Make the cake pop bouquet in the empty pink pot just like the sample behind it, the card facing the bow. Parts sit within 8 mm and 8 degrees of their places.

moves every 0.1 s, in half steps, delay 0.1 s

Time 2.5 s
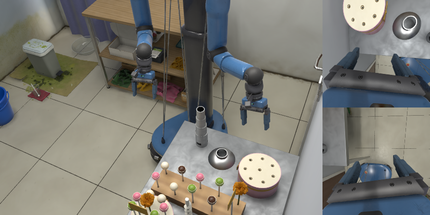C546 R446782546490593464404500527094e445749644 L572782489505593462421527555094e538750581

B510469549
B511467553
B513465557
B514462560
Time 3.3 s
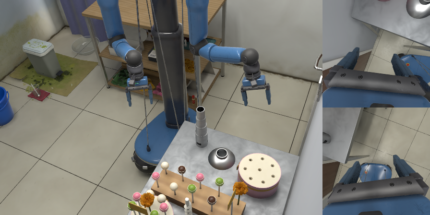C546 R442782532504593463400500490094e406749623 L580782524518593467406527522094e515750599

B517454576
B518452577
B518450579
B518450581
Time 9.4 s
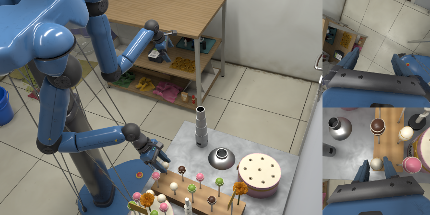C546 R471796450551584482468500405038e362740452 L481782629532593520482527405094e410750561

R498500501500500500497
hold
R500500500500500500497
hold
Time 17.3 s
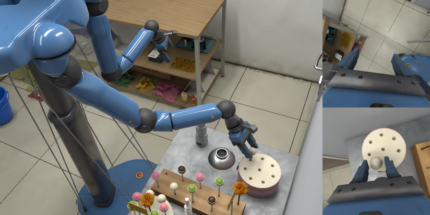C546 R560783455544585470444500417047e454733463 L481783629532593520482527405094e410750561

R443446509506512499500
R421454498507516501500
R406464488507520501500
R399474483507520501500
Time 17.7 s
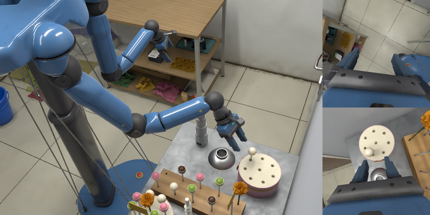C546 R544773455542586470435505424047e442741462 L481783629532593520482527405094e410750561

R397482479507518501500
R396488478505518502500
R394492479504518503500
R393498480504518503500
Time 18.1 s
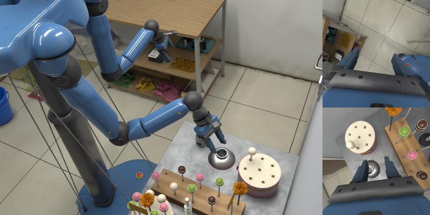C546 R521770451537587469426508433047e425747459 L481782629532593520482527405094e410750561

R393502480505516504500
R392506478503516505500
R394510479500516504500
R394512479500514504500
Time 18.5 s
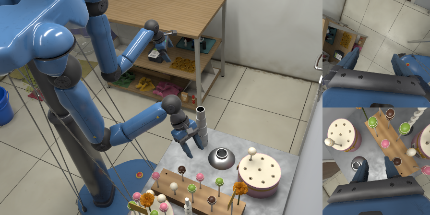C546 R497771446531589467418508443047e406750457 L481782629532593520482527405094e410750561

R393516480501512506500
R395518480501512506500
R397520479499512507500
R402524479500510509500
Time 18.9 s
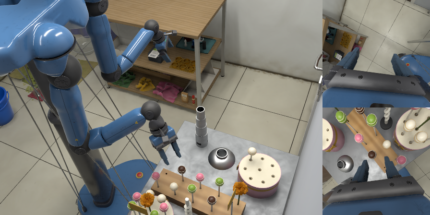C546 R474774442525590465413504450047e385748455 L481782629532593520482527405094e410750561

R409526480500510509500
R436526483499508507500
R465524487497506504500
R486516492
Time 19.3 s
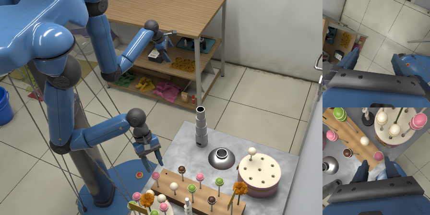C546 R459780438518591464410500456047e371744454 L480782629532593520482527405094e410750561

R497508495
hold
hold
hold
R504510495501500502497
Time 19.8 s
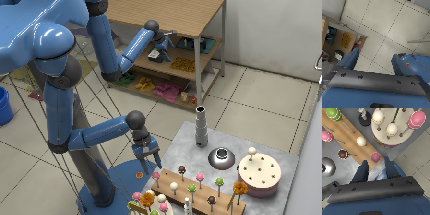C546 R459781438518591463410500456047e370744454 L481782629532593520482527405094e410750561

R508524489503500501496
R507534484
R507538484
R507532487
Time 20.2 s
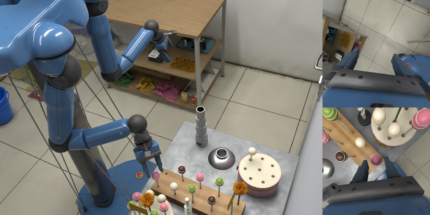C546 R460787435517592464410500456043e371744457 L481782629532593520482527405094e410750561

R504520491499500498497
hold
R500502500500500500497
hold
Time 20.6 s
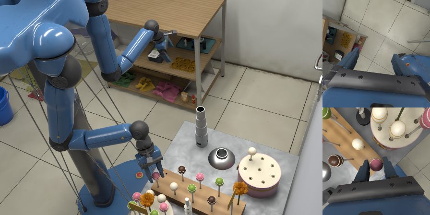C546 R461791433518592464410500456037e371744458 L481782629532593520482527405094e410750561

R500500500500498500497
hold
R500498500500500500497
hold
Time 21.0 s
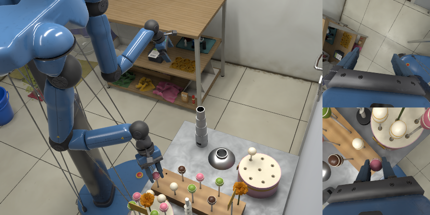C546 R461791434518592464411500455033e371744458 L481782629532593520482527405094e410750561

hold
R500500500
hold
R500500500500500500497
R500500500500500500496
R500500500500500500508
hold
R500498500500500500508
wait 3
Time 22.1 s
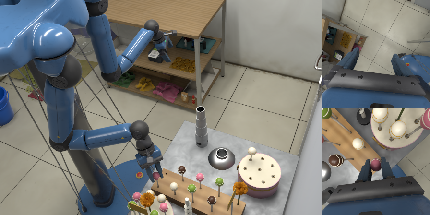C546 R461791434518592464410500455030e371744458 L481782629532593520482527405094e410750561

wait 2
R500478500
R500450500
R500424500
R501410502
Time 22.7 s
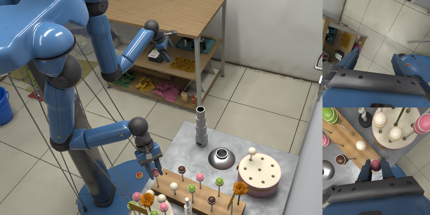C546 R461781434518592464411500455029e373745458 L481782629532593520482527405094e410750561

R508416507498494501500
R519430514498486501500
R538452527500478500500
R556472540501470502500
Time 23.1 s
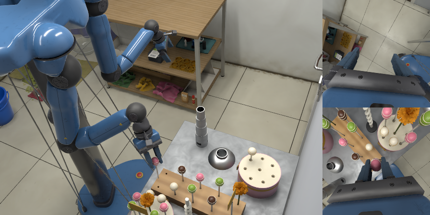C546 R466765437522591466416500447029e382748456 L480782629532593520482527405094e410750561

R573486549501466502500
R585494551500466500500
R593498551500466500500
R596498549502468499500
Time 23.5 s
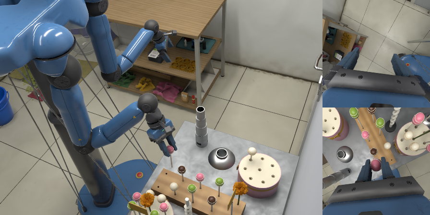C546 R484763448529592472432499427029e398750456 L481782629532593520482527405094e410750561

R599496546501472497500
R600496540501476497500
R601498538502478499500
R602498535500480500500
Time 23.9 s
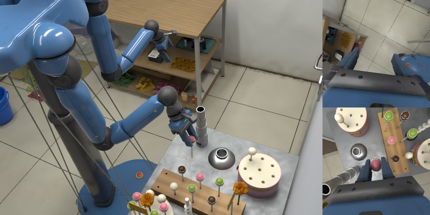C546 R506763457534592478448499415029e417749459 L481782629532593520482527405094e410750561

R603496532499482498500
R603496529501484497500
R602498528502484499500
R603498525500486500500
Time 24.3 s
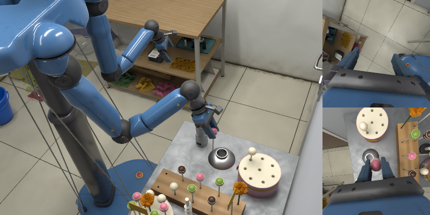C546 R529762465536592483459499409029e436743462 L481782629532593520482527405094e410750561

R606496519499488498500
R605496512501488497500
R604496502502490499500
R600496490502492499500
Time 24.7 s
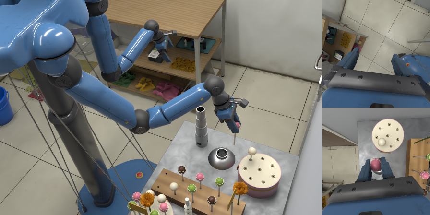C546 R552762468538592486468499405029e455733464 L481783629532593520482527405094e410750561

R591496475501496497500
R579498461
R563502449
R549506443499502498500
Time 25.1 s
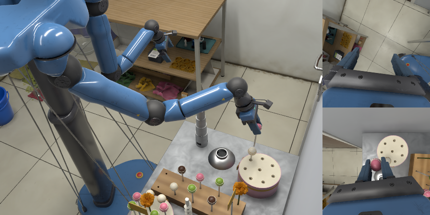C546 R570761461538591487470499405029e469721462 L481783629532593520482527405094e410750561

R529514457
R514520476
R504518491
hold
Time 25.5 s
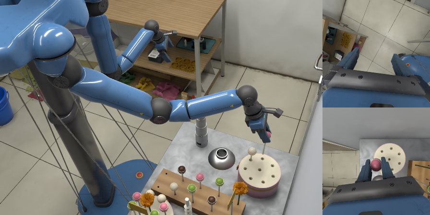C546 R574765454539591487469499405029e472717459 L481782629532593520482527405094e410750561

R497502499
hold
hold
R499510498
R497520499
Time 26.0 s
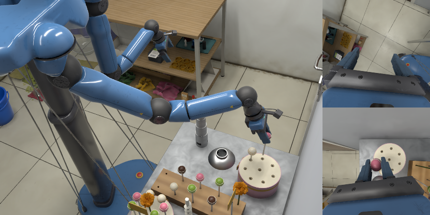C546 R574765454539591487469499405029e472718459 L481782629532593520482527405094e410750561

R497534499499500498500
R500546500
R500550500
R500544500
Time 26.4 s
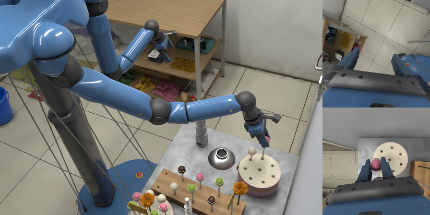C546 R574774454539591486469499405029e471718459 L481782629532593520482527405094e410750561

R500536500
R498526501
R498512501
hold
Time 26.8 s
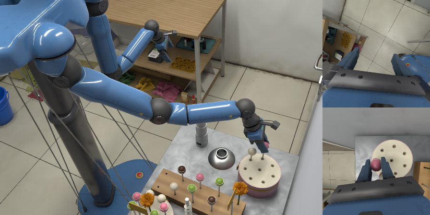C546 R574781454539591486469499405029e471718459 L481782629532593520482527405094e410750561

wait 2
R499500498
R499500498500500500517
R500500500
hold
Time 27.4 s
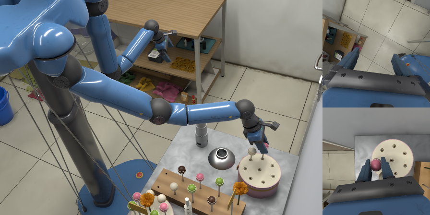C546 R574782454539591486469499405029e471718459 L481782629532593520482527405094e410750561

hold
hold
hold
hold
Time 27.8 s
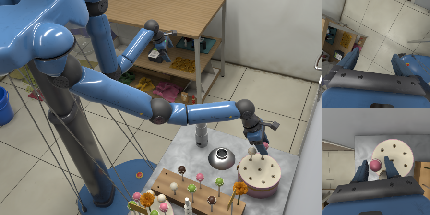C546 R574782454539591486469499405046e471718459 L481782629532593520482527405094e410750561

hold
hold
R492480502
R481458504500502500500
R465448499501504497500
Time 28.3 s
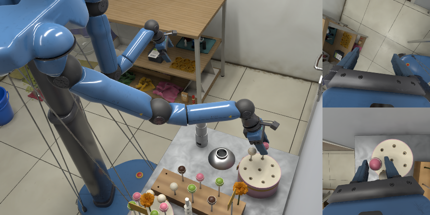C546 R573778455540591486469499405046e469721460 L481783629532593520482527405094e410750561

R451446491502506495500
R433454471500508496500
R419464453500512496500
R413476446499514494500
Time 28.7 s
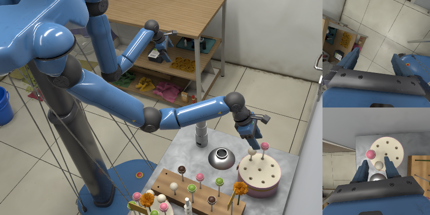C546 R561768451542589484464501407046e456733457 L481783629532593520482527405094e410750561

R411482442499514494500
R410488440499514494500
R411498442497514495500
R411512442495514496500
